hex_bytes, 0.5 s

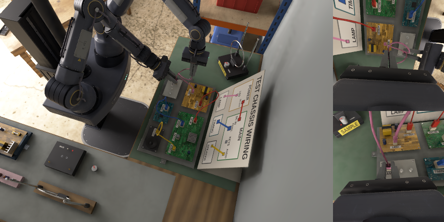R 21 978 665, 71 66 -24, -32 0 -95, 13. L 100 863 623, -6 98 -20, -95 0 32, 2. Base. Camera 1029, -2 90 44, 100 3 0

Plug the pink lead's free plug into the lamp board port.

7887FC8667F87FD7F8FFF8038057FD800800800FFF800800800
